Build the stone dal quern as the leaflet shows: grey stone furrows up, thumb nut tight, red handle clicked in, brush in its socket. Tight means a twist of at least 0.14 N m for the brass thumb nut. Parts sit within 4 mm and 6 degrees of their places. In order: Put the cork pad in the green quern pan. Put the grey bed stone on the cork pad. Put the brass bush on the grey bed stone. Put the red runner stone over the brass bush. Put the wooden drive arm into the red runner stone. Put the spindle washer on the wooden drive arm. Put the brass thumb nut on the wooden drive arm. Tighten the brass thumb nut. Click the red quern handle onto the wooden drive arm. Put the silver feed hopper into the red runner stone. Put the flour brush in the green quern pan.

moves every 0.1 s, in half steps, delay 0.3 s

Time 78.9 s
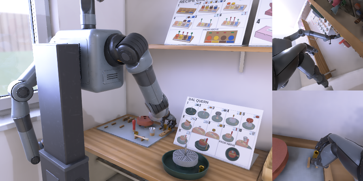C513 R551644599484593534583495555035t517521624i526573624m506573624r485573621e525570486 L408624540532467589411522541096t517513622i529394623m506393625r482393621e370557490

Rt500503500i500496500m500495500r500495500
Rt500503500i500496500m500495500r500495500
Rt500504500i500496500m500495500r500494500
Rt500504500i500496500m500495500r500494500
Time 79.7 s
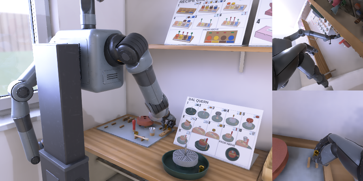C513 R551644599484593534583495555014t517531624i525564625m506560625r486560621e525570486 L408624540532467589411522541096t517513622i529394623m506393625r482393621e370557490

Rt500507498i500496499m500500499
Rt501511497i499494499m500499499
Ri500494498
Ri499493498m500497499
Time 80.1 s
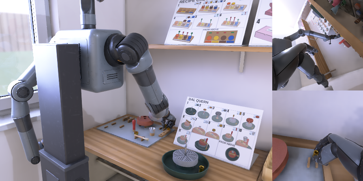C513 R551644599484593534583495555012t517532624i525563625m506557625r487554621e525570486 L408624540532467589411522541096t517513622i529394623m506393625r482393621e370557490

Rt501509498
Rm500496498
Rt502510497
R500498500i499493498
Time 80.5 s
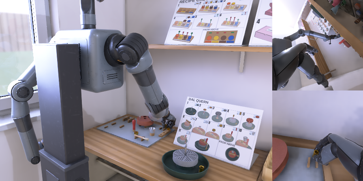C513 R551644599484593534583495555010t517534623i525563625m506557625r487554621e525570486 L408624540532467589411522541096t517513622i529394623m506393625r482393621e370557490

R500486500t502511497
R500470498i499491498m500497499r500499500
R499452492i499491497m500499500
R499442482t502511497i499490497e528504459
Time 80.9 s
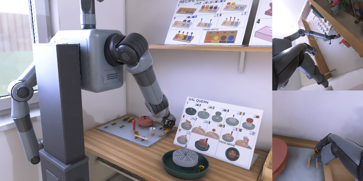C513 R551644599484593534583495555008t517534623i525563625m506555623r487554621e525570486 L408624540532467589411522541096t517513622i529394623m506393625r482393621e370557490

R497448454500508500500t502512496e523510438
R495460426500516500500t502513496
R494466408500520500500i499490497
R494468402498520500500t502512496
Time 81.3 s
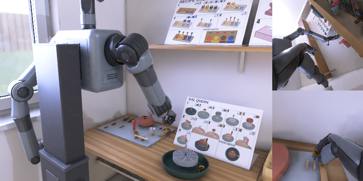C513 R551633596484593534584494554008t517534624i525562625m506555623r487554621e530571476 L408624540532467589411522541096t517513622i529394623m506393625r482393621e370557490

R493470400498520500500
R493472400500520500500e486508409
R493472400500520498500e485502411
R495472398498520498500
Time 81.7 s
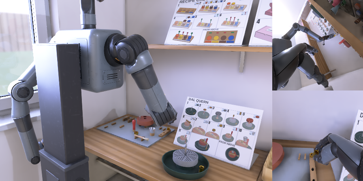C513 R550625576489593536591495541007t516535623i525563625m506555624r487554620e527576456 L408624540532467589411522541096t517513622i529394623m506393625r482393621e370557490

R497472399498520500500
R499474399500522500500
R501474399500524500500e472482419
R505476398498524500500
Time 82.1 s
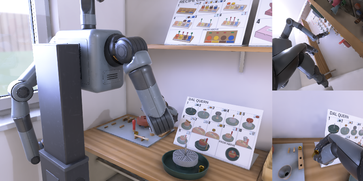C513 R549619554495593537596494527007t516535623i525563625m506555624r487554620e523575437 L408624540532467589411522541096t517513622i529394623m506393625r482393621e370557489

R509476398498524498500
R511478397498526498500
R515480399500528500500e466466432
R520484400500530500500e466462434
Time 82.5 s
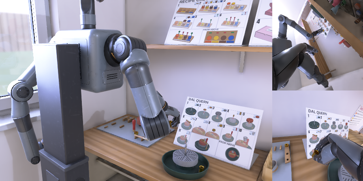C513 R550613532501593537599494510007t516535623i525563625m506555624r487554620e516571420 L408624540532467589411522541096t517513622i529394623m506393625r482393621e370557490

R523486399498530498500e463460441
R528486401498532498500e460460447
R527488407500532498500e461464457
R522494420500530498500e465470467
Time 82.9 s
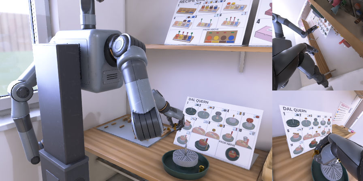C513 R553608510509593536599494489007t516535623i525563625m506555624r487554620e508562405 L408624540532467589411522541096t517513622i529394623m506393625r482393621e370557490

R517510439500520500500t504512496i499489496m500500501e472478478
R512524460498512500500e482488487
R507530479e491498495
R505528493e498502500
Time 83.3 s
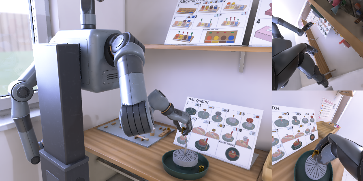C513 R559606491517593533594494468007t516535623i525563625m506555624r487554620e500555397 L408624540532467589411522541096t517513622i529394623m506393625r482393621e370557490

R502518498
hold
hold
hold
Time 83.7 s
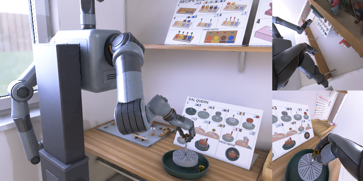C513 R560613487518593531593493465008t517535623i525563625m506555625r487554620e499555397 L408624540532467589411522541096t517513622i529394623m506393625r482393621e370557490

hold
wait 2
R498502502496500501500
R495504505486500502500t502512496m500500499
R495504507484500504500
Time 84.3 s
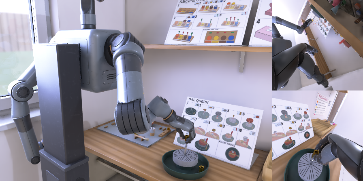C513 R560613487518593531593493465008t517535623i525563625m506555625r487554620e499555397 L408624540532467589411522541096t517513622i529394623m506393625r482393621e370557490

R499506504
R500508500
R500508500
R500506500
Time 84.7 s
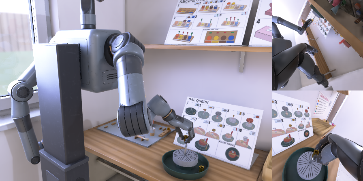C513 R559614487516596523593492465008t517535623i525563625m506555624r487554620e501558400 L408624540532467589411522541096t517513622i529394623m506393625r482393621e370557490

R500506500
R500506500
hold
hold
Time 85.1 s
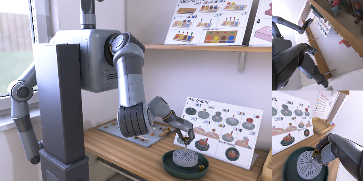C513 R559616487516596524594492465008t517535623i525563625m506555624r487554620e501558400 L408624540532467589411522541096t517513622i529394623m506393625r482393621e370557490

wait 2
R500510500
R500524500
R500536500e505506505
R500544500e505508507
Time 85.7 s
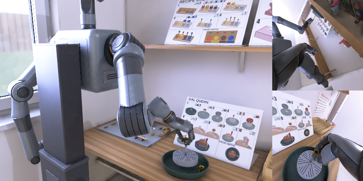C513 R559616487516596524594492465008t517535623i525563625m506555624r487554620e501559400 L408624540532467589411522541096t517513622i529394623m506393625r482393621e370557490

R502544498e501508510
R502538500e499508508
R500528500e501506508
R500520498
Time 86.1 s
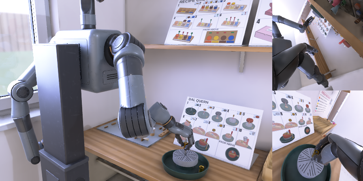C513 R559625487516596523594492465008t517535623i525563625m506555624r487554620e501560402 L408624540532467589411522541096t517513622i529394623m506393625r482393621e370557489

hold
R500502500
hold
hold
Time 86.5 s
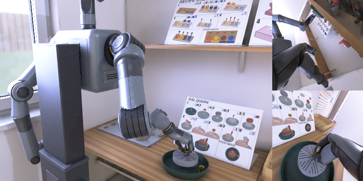C513 R559631487516596524594493465008t517535623i525563625m506555624r487554620e501561403 L408624540532467589411522541096t517513622i529394623m506393625r482393621e370557490

Rt501506498i499494498
Rt500499500i500499500
Ri500501500m500501500r500501500
Rt500499500i500502500m500502500r500502500
Rt500499500i500502500m500503500r500503500
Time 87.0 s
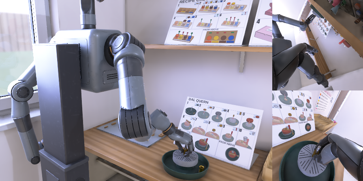C513 R559630487516596524594493465008t517534623i525563625m506555624r487554620e501561403 L408624540532467589411522541096t517513622i529394623m506393625r482393621e370557490

Rt500498500i500503500m500504500r500504500
Rt500492500i501507500m500511501r499509500
Rt500487500i501512500m500514501r499513500
Rt500483500i501515500m500515501r499517501
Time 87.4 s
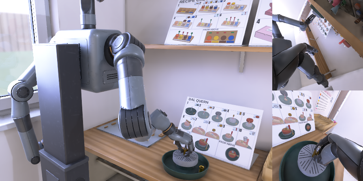C513 R559630487516596524594493466013t516532623i525565625m506558624r487556620e501561403 L408624540532467589411522541096t517513622i529394623m506393625r482393621e370557490

Rt500482500i502517500m500516500r498519501
Rt500482500i502517500m500518500r498521500
Rt500482500i501515500m500520500r498517501
Rt501485500i501513500m500521500r498521500
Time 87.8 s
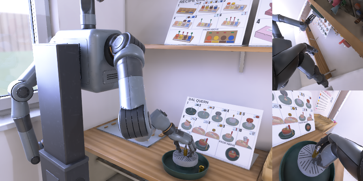C513 R559630487516596524594493465043t516517624i527580625m506574625r485572621e501561403 L408624540532467589411522541096t517513622i529394623m506393625r482393621e370557490

Rt501483497i502517496m500520499r498520499
Rt500483494i502518492m500518495r498517496
Rt500481492i502520488m500517492r499515493
Rt500482491i502516489m500512493r499513491
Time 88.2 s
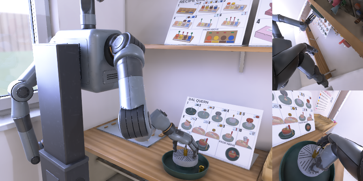C513 R559630487516596524594493466088t517495624i529601625m506599625r483599622e501561403 L408624540532467589411522541096t517513622i529394623m506393625r482393621e370557490

Rt500489494i501508494m500511493
Rr499508495
Rt500497497
Rm500501499
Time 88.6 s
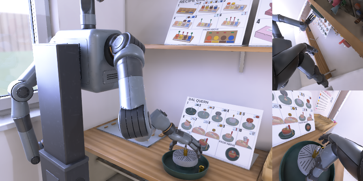C513 R559630487516596524594493466096t517474616i531623613m506619617r481618614e501561403 L408624540532467589411522541096t517513622i529394623m506393625r482393621e370557490

hold
R498490502
R497474507
R496456511
